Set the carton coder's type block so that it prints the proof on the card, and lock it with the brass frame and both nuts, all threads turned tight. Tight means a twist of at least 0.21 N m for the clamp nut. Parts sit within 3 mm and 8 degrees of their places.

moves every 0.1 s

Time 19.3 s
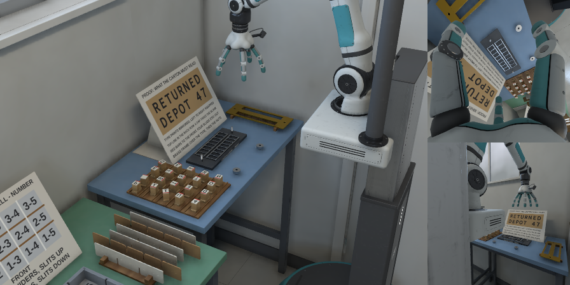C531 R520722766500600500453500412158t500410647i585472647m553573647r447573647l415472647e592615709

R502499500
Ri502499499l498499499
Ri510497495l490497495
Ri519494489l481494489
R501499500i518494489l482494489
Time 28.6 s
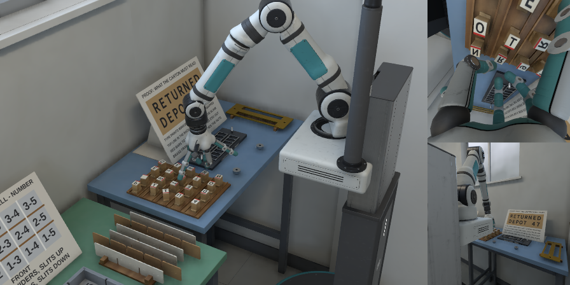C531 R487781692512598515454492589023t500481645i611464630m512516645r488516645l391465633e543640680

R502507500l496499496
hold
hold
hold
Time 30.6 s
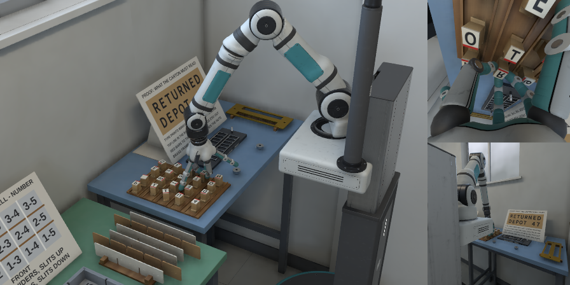C531 R487792692512598515456492589017t500484647i608465633m510515647r491512647l393465634e537645680

Ri494502505l506502505
Ri494502505l506502505
Rt500507497i494502504r503497498l505502504
Ri494502504m496493496r504497497l503501502
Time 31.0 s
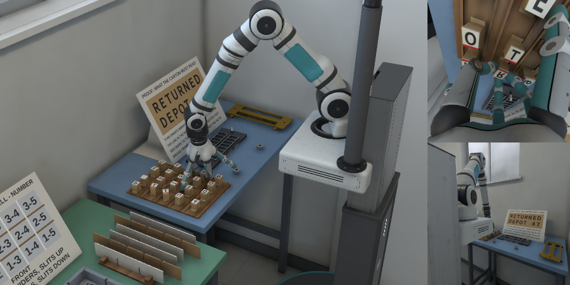C531 R487792692512598515456492589017t500484647i602467638m510515647r491512647l398467639e537645680

Ri494502504
R501497500i493502504l501500500
R501488500t500507496i493502504m495493496
R502477501500499500500
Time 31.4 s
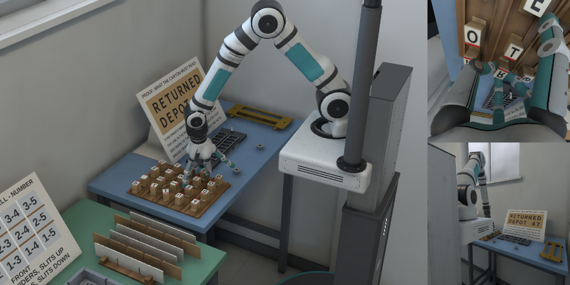C531 R487790692512598515456492589017t500484647i594469643m511515647r491512646l404469643e538644680

R502470504500494500500i495502502
R502470509500488500500
R502479519500480500500
R504489530500472500500
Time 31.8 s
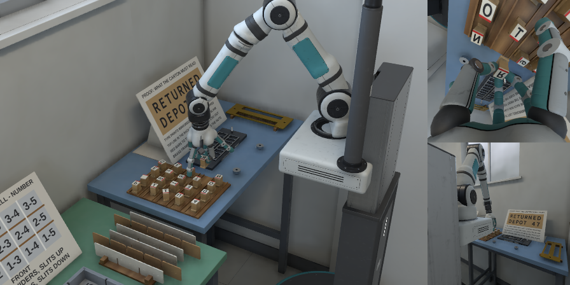C531 R488778698508598517436492577017t500484646i589471645m511515647r491512646l405469643e546638681

R504496538500468500500
R504498541500466500500
R505499542500464500500
R505499541501464500500
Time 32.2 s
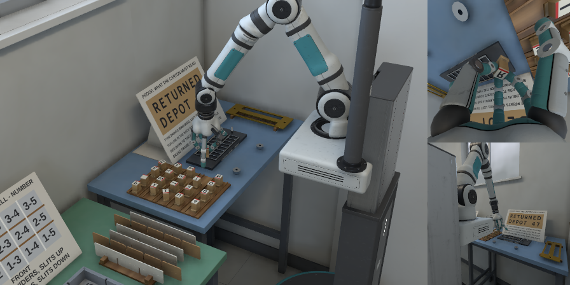C531 R489778713499598518409492541017t500484646i589471645m510515647r491512646l405469643e551636688

R505499539501466500500
R504499537500468500500
R504499535500470500500r504498499
R504500534501472501500
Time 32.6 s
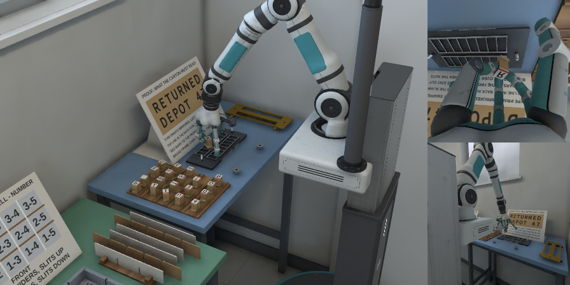C531 R490778731490598515401492488017t500484646i589471645m511515647r491512646l405469643e553636695

R504500532501473501500
R504500531500473500500
R504500531500474500500
R503502527501479500500
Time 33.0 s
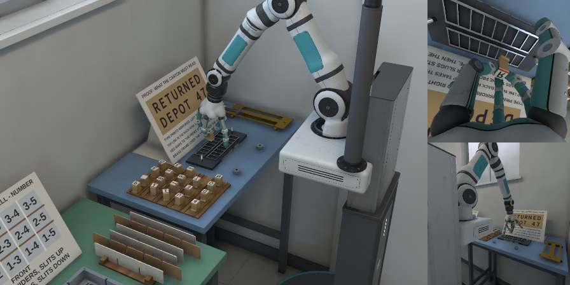C531 R491778743485598511411491455017t500484646i589471645m511515647r491512647l405469643e555637702

R503506522501485500500
R502504513501492500500
R502501505
R501499500
